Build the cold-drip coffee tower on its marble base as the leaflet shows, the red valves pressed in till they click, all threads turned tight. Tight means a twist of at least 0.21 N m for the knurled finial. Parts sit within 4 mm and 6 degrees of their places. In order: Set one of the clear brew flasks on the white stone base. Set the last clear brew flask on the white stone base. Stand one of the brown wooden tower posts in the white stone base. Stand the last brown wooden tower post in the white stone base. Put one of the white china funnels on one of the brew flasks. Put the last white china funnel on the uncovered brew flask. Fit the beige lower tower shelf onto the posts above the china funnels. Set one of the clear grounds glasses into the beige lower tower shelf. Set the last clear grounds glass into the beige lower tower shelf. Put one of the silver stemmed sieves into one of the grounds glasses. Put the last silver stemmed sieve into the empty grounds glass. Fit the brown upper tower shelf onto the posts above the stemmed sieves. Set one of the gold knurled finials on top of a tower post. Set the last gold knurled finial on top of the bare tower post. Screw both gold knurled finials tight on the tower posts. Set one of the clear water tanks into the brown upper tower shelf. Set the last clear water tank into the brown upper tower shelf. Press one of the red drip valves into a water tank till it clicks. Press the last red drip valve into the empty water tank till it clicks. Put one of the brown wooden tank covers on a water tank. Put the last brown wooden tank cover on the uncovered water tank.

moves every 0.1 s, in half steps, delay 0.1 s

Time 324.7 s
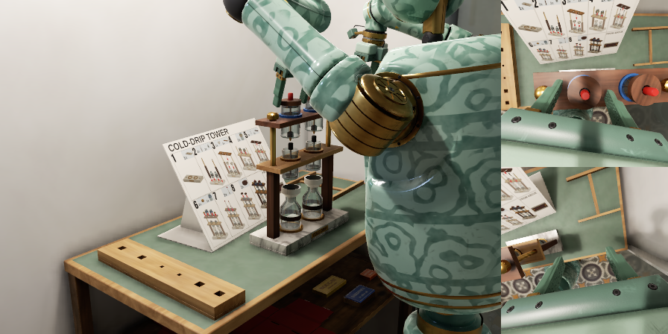C516 R583549632487598511565500576071e655523608 L524551566481594529583500556073e499489488

L501476498
L499454497
L496440491500498500500
L476444467498494499500
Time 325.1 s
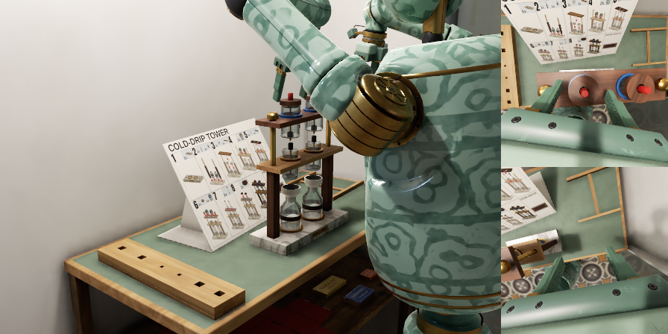C516 R583549632487598511565500576071e655523608 L524546566481594529583500556073e500487486

L455460438495492497500
L440482421494488495500
L434500416492488494500
L434512414492488494500
